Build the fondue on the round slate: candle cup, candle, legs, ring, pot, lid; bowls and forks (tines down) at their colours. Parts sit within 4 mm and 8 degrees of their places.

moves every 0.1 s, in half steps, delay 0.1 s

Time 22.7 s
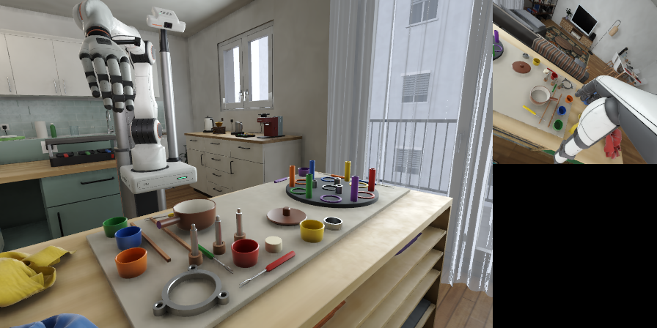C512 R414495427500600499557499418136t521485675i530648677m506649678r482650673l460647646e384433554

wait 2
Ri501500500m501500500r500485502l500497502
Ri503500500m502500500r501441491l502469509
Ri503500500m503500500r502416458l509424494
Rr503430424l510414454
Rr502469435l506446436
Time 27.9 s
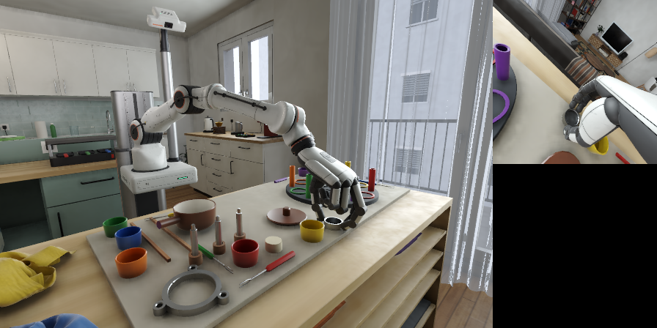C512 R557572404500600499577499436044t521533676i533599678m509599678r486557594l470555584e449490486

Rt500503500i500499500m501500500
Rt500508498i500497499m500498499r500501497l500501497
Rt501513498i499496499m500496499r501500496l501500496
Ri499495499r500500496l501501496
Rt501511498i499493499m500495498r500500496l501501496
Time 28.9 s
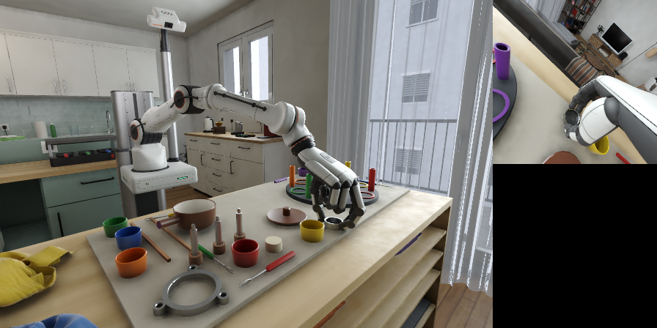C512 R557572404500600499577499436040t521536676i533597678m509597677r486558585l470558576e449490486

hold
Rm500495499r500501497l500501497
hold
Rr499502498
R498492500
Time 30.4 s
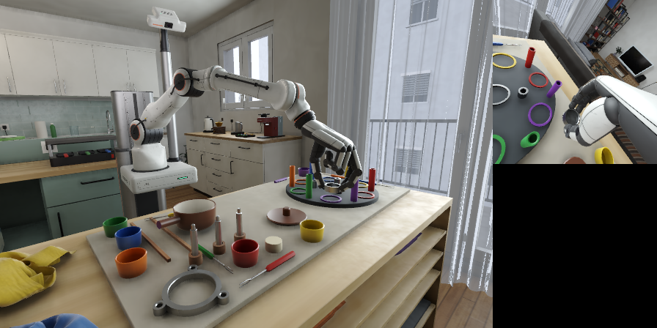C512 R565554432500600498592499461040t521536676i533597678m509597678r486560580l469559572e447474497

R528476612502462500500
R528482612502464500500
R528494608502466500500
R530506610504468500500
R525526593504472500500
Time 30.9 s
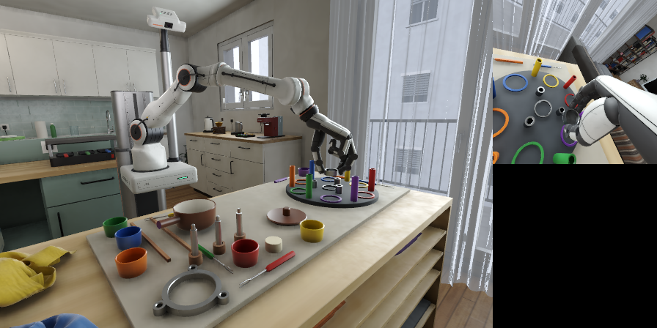C512 R573551462500600497600500494040t521536676i533597678m509597678r486560580l469559572e448469505

R518542573502478500500
R510550545502486500500
R503548526502490498500
R499538510502494498500
R498524502
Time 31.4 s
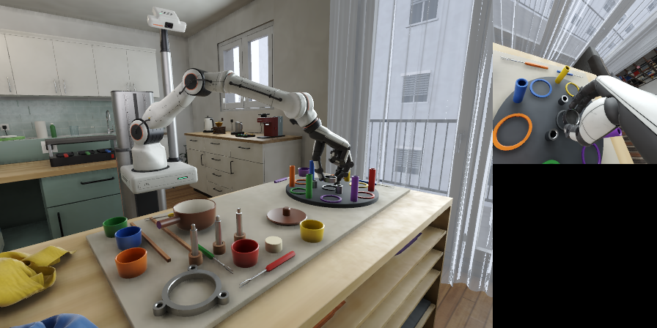C512 R578562476500600498599500510040t521536676i533597678m509597678r486560580l469559572e453472509

R498510500
hold
R496496500
hold
R498498500
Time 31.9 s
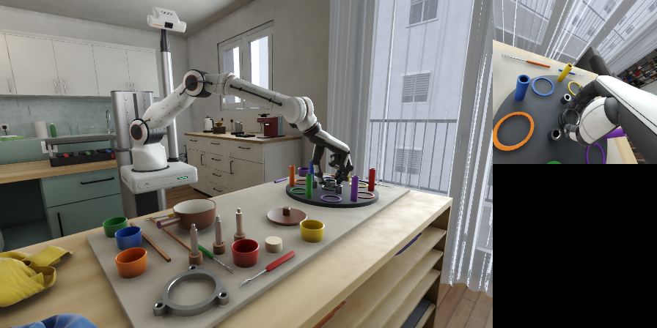C512 R578565476500600499599500510040t521536676i533597678m509597678r486560580l469559572e454474509

R498502500
R498506500
R498506500
R498506500
R496506500
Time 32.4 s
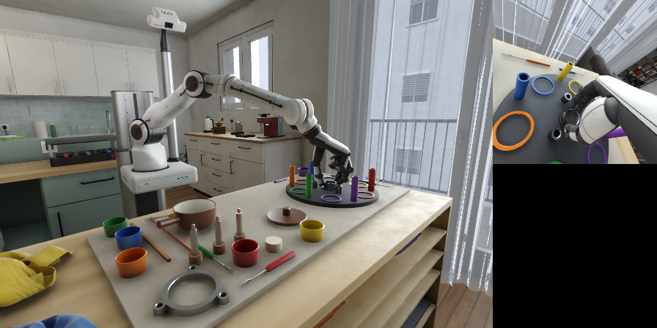C512 R578567476500600499599500510040t521536676i533597678m509597678r486560580l469559572e454475508

R496506502
hold
R498502500
hold
R496500500t499511498r500501499
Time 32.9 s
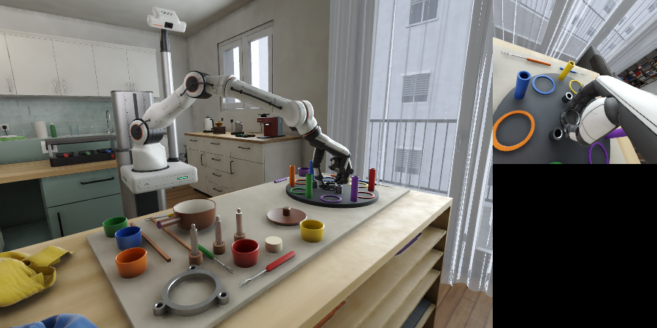C512 R578568476501600499599499510039t522536676i533597678m509596677r486560580l469559572e454475508

Rt500508499i500495499m500497499
Rt500502500i500499500m500499500r500500499
R496498500t501500500i500501500m500501500r500499500
Rt500499500i500502500
R498494500t500498500i500502500m500502500
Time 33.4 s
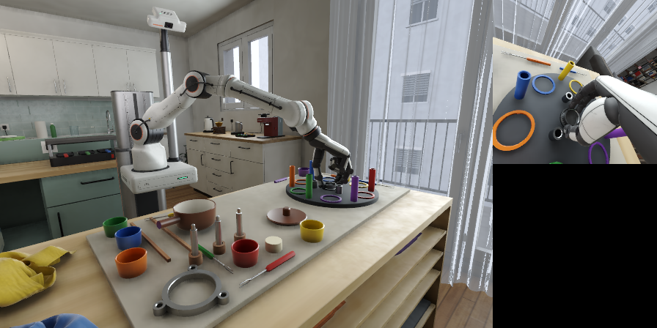C512 R578568476501600499599499510042t522535677i534598678m509597677r486560579l469559572e454475508

R498478500i500503500m500503500
R498460500t500494500i500506500m500507500r500499502l500499502
R496442500500504500500t500492500i500507500m500508501r500496504l500498505
R492430494500508500500r500498508
R481416475500512500500m500503500l501498507
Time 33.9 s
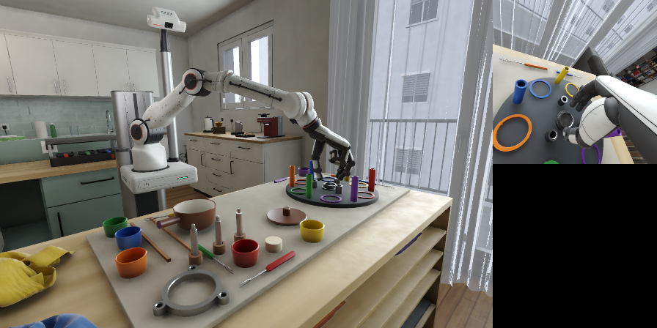C512 R577559476501600499600500508057t521528677i534606678m509605678r486557583l469557575e453472509

R466410452500516500500r500500504l501500505
R450430427502520500500r500500503l500501504
R439458409500524500500r500500503l501500502
R433488400500526502500r500500503l500500502
R431502398500528502500r500500503
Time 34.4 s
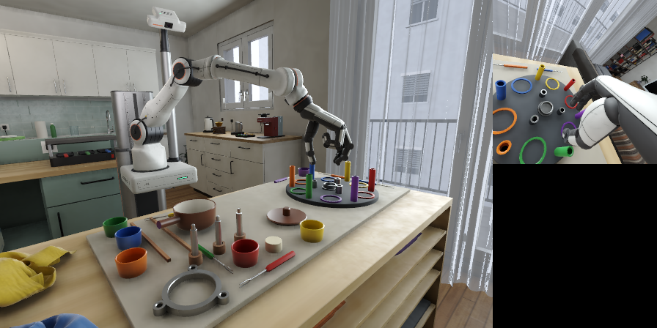C512 R566542458501600499599499490060t521526677i534607678m509607678r486557590l469557582e444463507

R431514398500528500500r500500503l500499502
R433518398498530500500l501499501
R433520400498530502500l501499501
R431522398498530502500
R433520400498530500500
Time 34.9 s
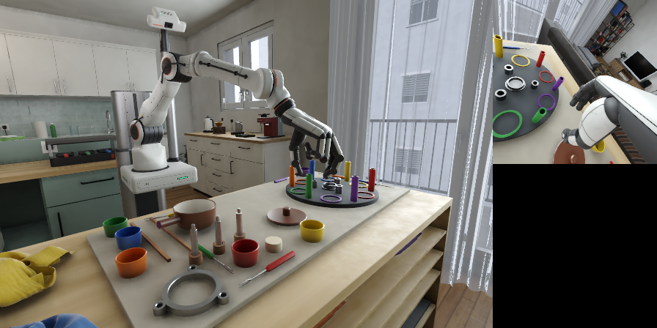C512 R548547430501600500593499463060t521525677i534607678m509607678r486557593l470556584e436459500

R433520400498530500500
R433520398498528502500
R433522398500526502500
R433522400498526500500
R433526400498524500500
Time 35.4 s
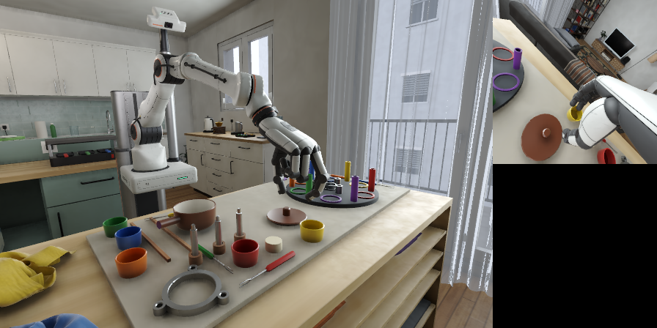C512 R530553403501600500580500440060t521525677i534607678m509607678r486557594l470556584e431462492

R439528409498520500500
R444532417498518502500
R455532434498514502500
R470528456498508500500
R481526473496504500500
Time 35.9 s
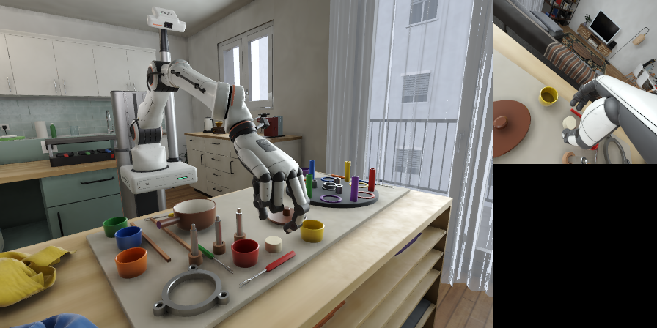C512 R516561381500600501569500427060t521525677i534607678m509607678r486557594l470556584e429470481

R489522487
hold
hold
R500498502
hold
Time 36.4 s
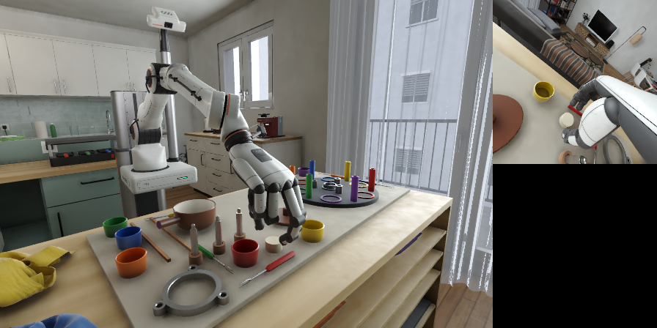C512 R514565378500600499568499426060t521525677i534607678m509607678r486557594l470556584e429472479

hold
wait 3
R500506502t500504500i500496500m500497500
R500516502t500510500i500490500m500492500
R500520500t500512500i500487500m500489500
R498516500t500512500i500488500m500489500
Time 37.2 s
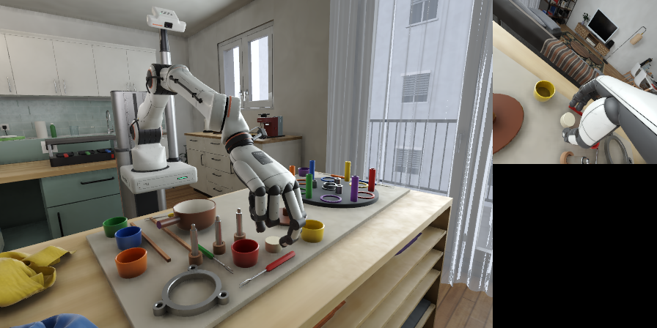C512 R514567378500600499568499427053t522529677i534603678m509604678r486557594l470556584e429473479

R498512500t500504500i500494500m500495500
R498510502t500504500i500497500m500495500
Rt500501499i500498499m499500500
Rt500506498i499496499m500498499r500501497l500500498
Rt501510497i499495498m500497498r500500496l501500496
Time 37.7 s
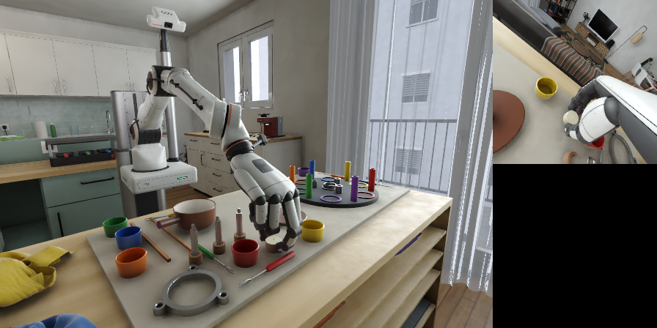C512 R514571378500600499568499427032t521539677i534592678m509593678r486557594l470556584e430474478

Rt501508498i499496499m500497499r500500496l501501496
Rt501506499r500500496l501501496
Ri499495499r500500496l501501496
Rr500501496
Rt501507499r500501496l500501497
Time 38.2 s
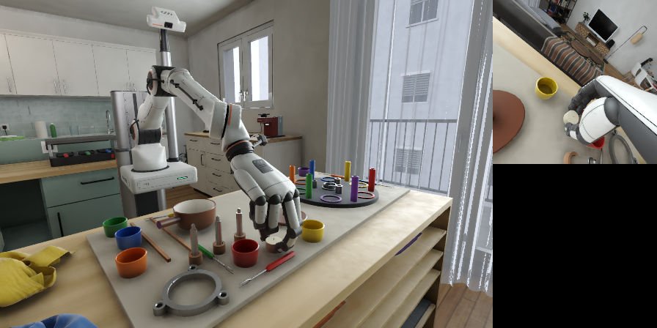C512 R514571378500600499568499427031t521540676i534591678m509593677r486557587l470557579e430474478

R498494500r499501496l500501497
R498480500
R500462504r499501497l500501497
R511450521
R524448541
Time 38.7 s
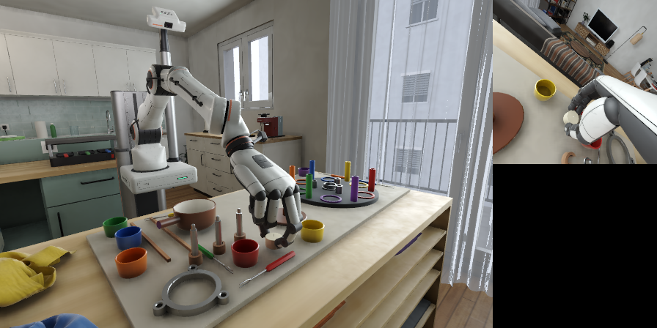C512 R515567378500600499568499426031t521540676i533591678m509592677r486558582l469558574e429473479

R542452568500498500500t501508498r500502499l500501499
R553456587t501509498i500495499m500497499r500502499
R561462599502496502500t501510498i500494499m500496499r500502499
R561466599502494502500r500502499
R563470601t501510498i499493499m500495499
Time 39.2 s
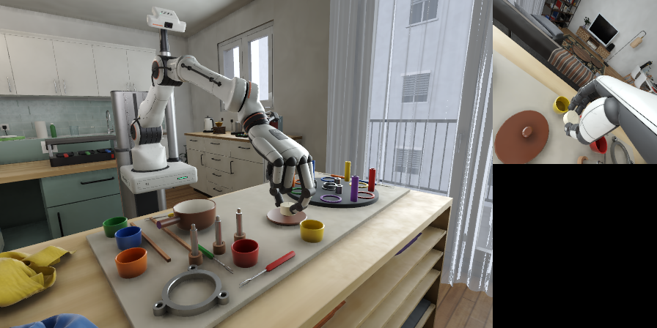C512 R527555397501600499569499427030t521540676i534591678m509592677r486560580l469560572e431463490

R561472599500496500500i499493498
R563470601500494500500
R561472601502494500500
R563470601502496500500t501509498i499495499m500497499
R563470601500496500500
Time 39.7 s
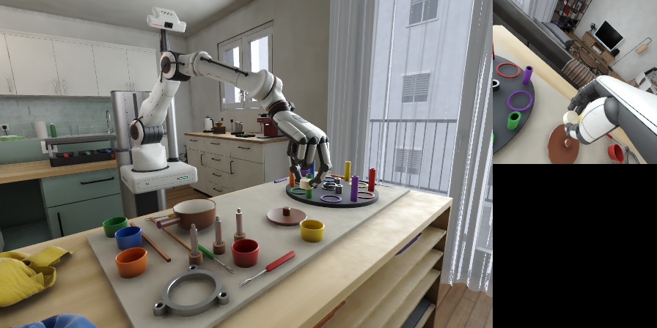C512 R544547424500600499572499431030t521540677i534590678m509592678r486561579l469560572e436458502

R563470601500494500500
R563472603502494498500
R559478599502494498500t501508499
R561484599m500497499
R561500601500496500500i499495499
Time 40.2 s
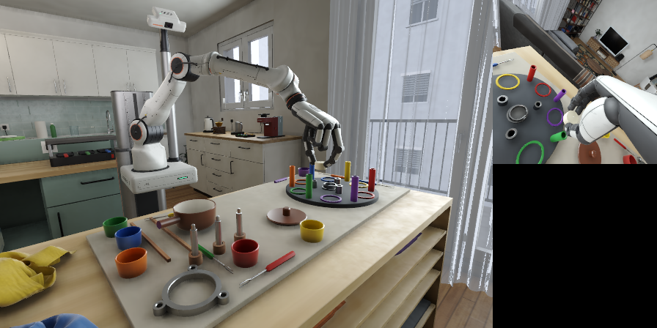C512 R562541451501600499575499434030t521540677i534590678m509592678r486561579l469560572e441457513

R559520597500496500500t501507498i499496499m500498499
R548548581502496500500t501505499i499497499r499500501l501499501
R537568562502496498500t501504499m500499500r500499503l501499502
R520572535r500498504l501498503
R507558516500498498500t501506498m500498499
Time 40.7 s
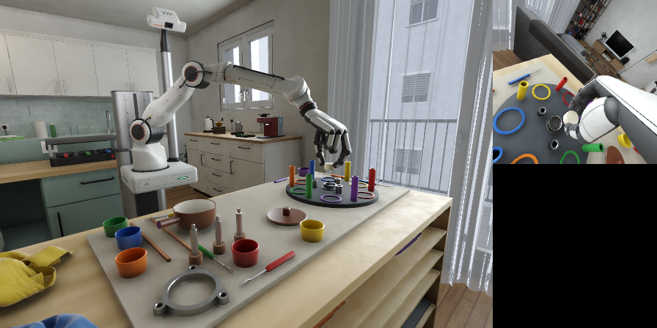C512 R577550475500600499577499436031t521539677i534591678m509592678r486561581l469559573e451465520

R500542504r499500500
R498530502t501507499i500496499l500501499
R496514500t501510498i499494498m500497499r500501498
Rt501511498m500496499r500501498l500501498
R496496500i499494498r500501498
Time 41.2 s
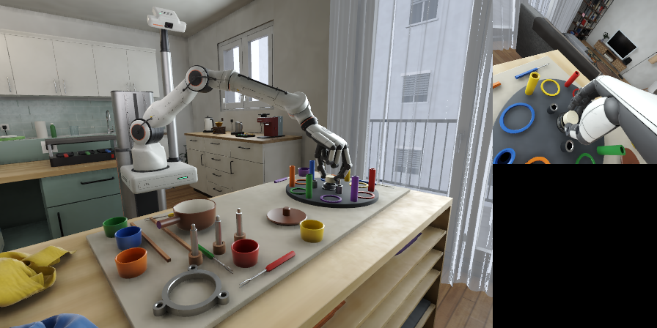C512 R579561477501600499578499437030t522540677i534590678m509592677r485560582l469559575e454468520

Rr500501498
Rl501501499
hold
hold
R496496500
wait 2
R498498500
hold
R496500500
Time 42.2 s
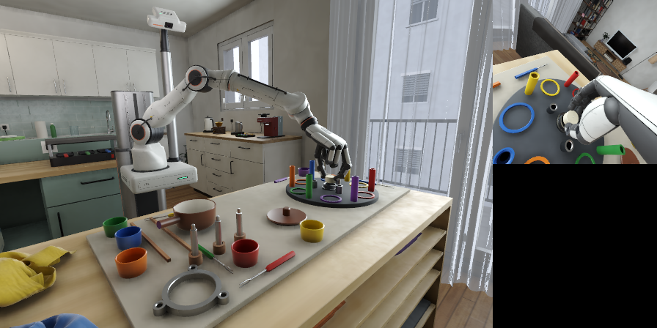C512 R579561477501600499578499437030t522540677i534590678m509592677r486561580l469560572e453468520

R494502500
R494506500
R494506500
R496508500
R498508500
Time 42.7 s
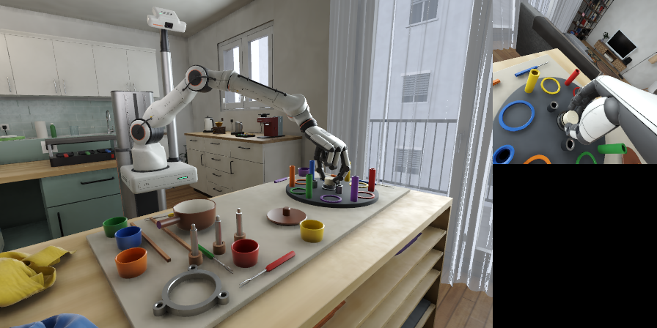C512 R578563476501600499578499437030t522540677i534590678m509592677r486561580l469560572e453468520

R498508500
R496508500
R496506502
hold
hold
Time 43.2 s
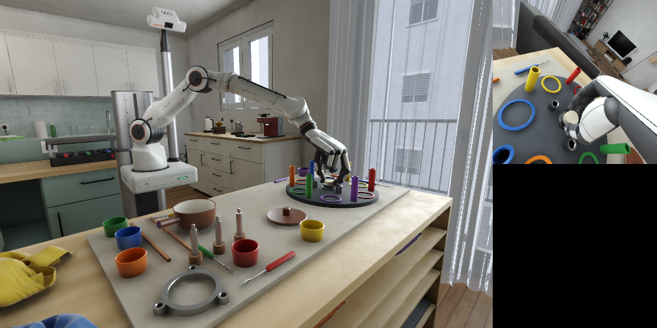C512 R578565476501600499578499437030t522540677i534590678m509592677r486561580l469560572e454468520

Rt501505499i499497499m500498499
R498498500t500501500i500499500m500499500
Rt500499500i500501500m500501500
R496494500t500499500i500502500m500502500
R496480502t500498500i500503500m500503500
R496462500t500498500i500503500m500503500
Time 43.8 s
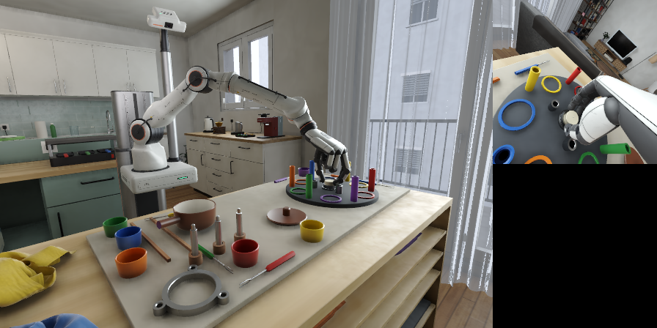C512 R578565476501600499578499437033t521538677i534592678m509593677r486561580l469560572e454468520

R492446494500502500500t500493500i500508500m500507501r500499502l501497503
R483438483500504500500t500495500r500497509l500498504
R460442460500506500500r500499507l501497508
R435452436500508500500i500502500m500502500r500499504l500499505
R418464418500510500500r500500503
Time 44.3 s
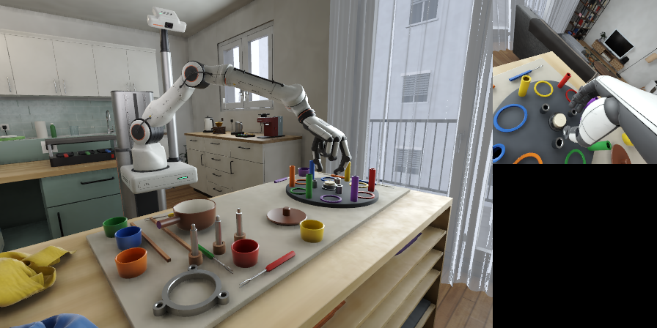C512 R574552472501600499576499435047t521532677i534600678m509600678r486559587l469557577e449463520

R416474415500510500500l500500502
R416486415500512502500r500500503l501500502
R414490413500512502500r500500503l501500502
R412492413500512502500l501500502
R413492411500514500500r500499502l500500502
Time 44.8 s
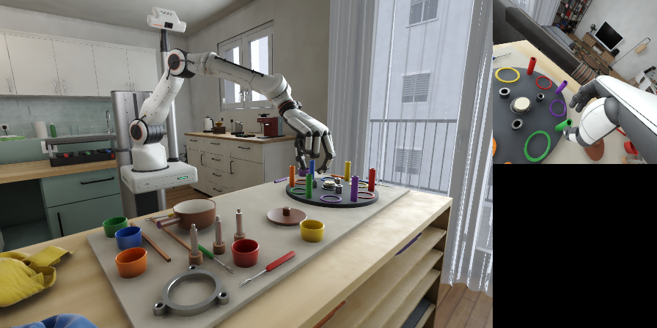C512 R552547450501600499569498428048t521532677i534601678m509601678r486558591l470556582e436453514

R416492413500514500500r500499502
R415494411500516502500l500499501
R412494413500516502500l501499501
R412492413500514502500
R412492413500514502500
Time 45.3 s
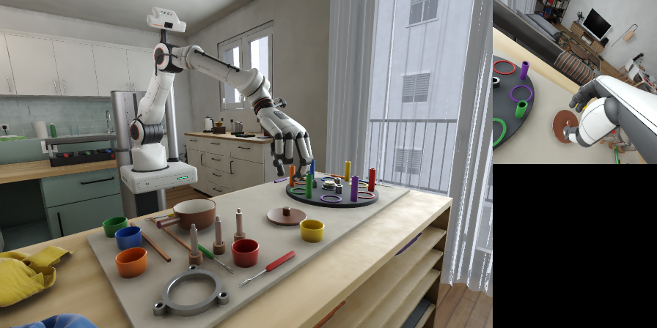C512 R529545426501600500559499419048t521532677i534601678m509601678r486557593l470555584e426448508

R416494413498516502500
R415494411498516500500
R414492413498514500500
R413492411500514502500
R414494413500512502500
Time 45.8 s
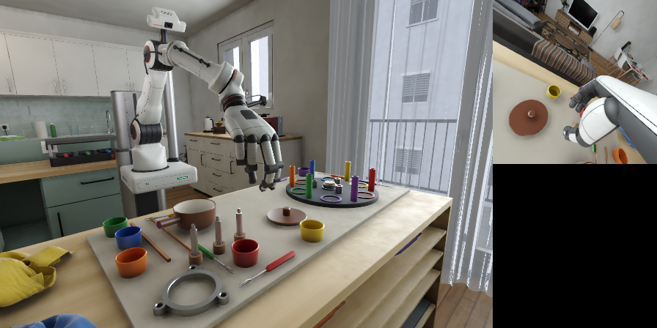C512 R506544402501600500547499412048t521532677i534601678m509601678r486557594l470555585e419448501

R414496413498512500500
R414498413498512500500
R418502418498510502500
R428508426498508502500
R439512441498506500500
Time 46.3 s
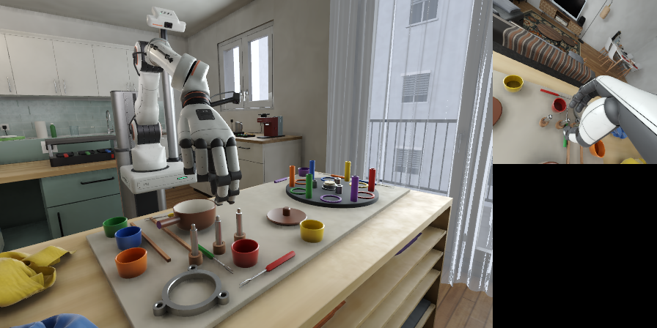C512 R483544379500600500538500407048t521532677i534601678m509601678r486557594l470555585e414451492

R454516456498504500500
R473518475
R487520487
hold
hold
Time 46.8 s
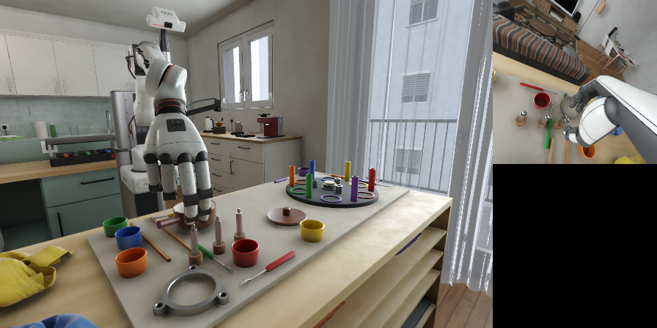C512 R473549368500600500535500406048t521532677i534601678m509601678r486557594l470555585e412455485

R498498502
hold
hold
hold
R500498502
R502498504
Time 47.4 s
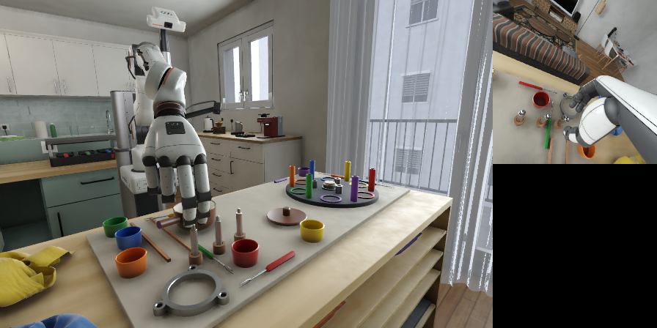C512 R472549368500600499535499406048t521532677i534601678m509601678r486557594l470555585e411455485

hold
hold
hold
R498512498t500506500i500495500m500495500
R496530498
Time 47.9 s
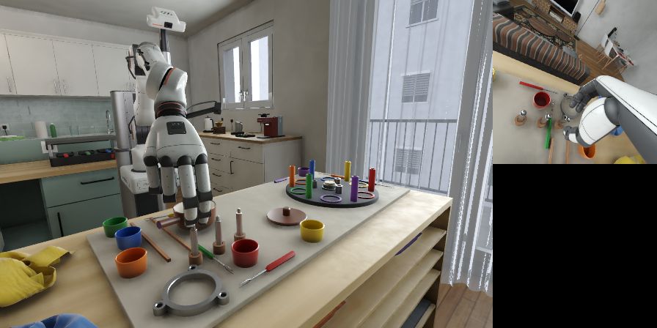C512 R473549368500600499535499406048t521532677i534601678m509601678r486557594l470555585e412455486

R496544498500502500500t500506500i500495500m500495500
R496546498t500505500i500495500m500495500
R498538500t500505500i500495500m500495500
R498530502t500505500i500495500m500495500
R500522502t500505500i500495500m500495500
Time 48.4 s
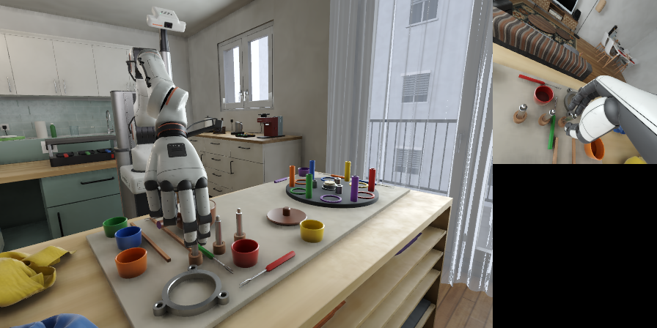C512 R472561367500600499534499406030t522541677i534592678m509592678r486557594l470555585e413458482

R500514502t500505500i500495500m500495500
R498506502t500505500i500495500m500495500
Rt500505500i500494500m500495500
Rt499505500i500494500m500495500
Rt499505500i500494500m500495500
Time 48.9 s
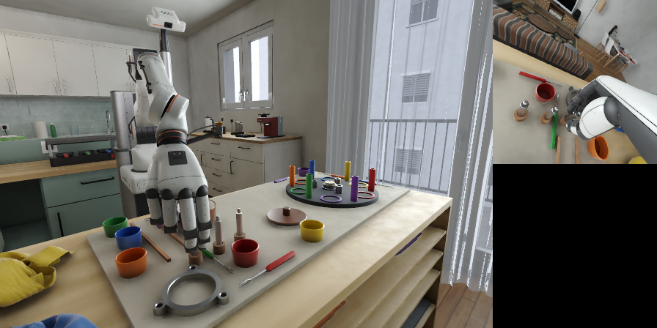C512 R472564367500600499534499406014t522549677i534584678m509585678r486557594l470555585e413459482

Rt500505500i500494500m500495500
Rt500503500i499494500m500495500
R500498500t500500499i499494500m500494500
Rt500503499i499498499m500499499
Rt501509497i499497498m500498498r500500499l500500499
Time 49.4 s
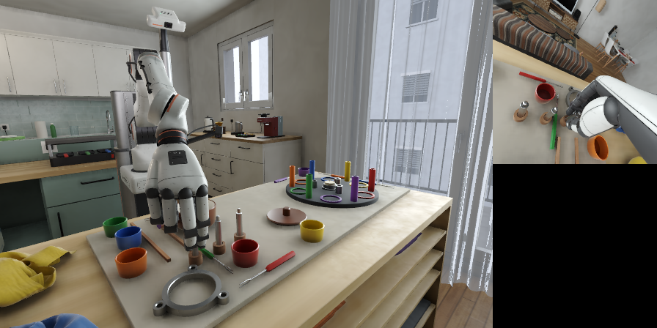C512 R472563367500600499534499406005t521550677i534576679m509577679r486557594l470555585e413459482

Rt502515496i499497498m500498498r500500496l500500497
Rt502516496i499494498m499495498l501501496
Ri499493498m499494498r500500496l501501496
R498494502t501513496m499494497r500500496l501501496
R498480500i498492497m500494497r500500496
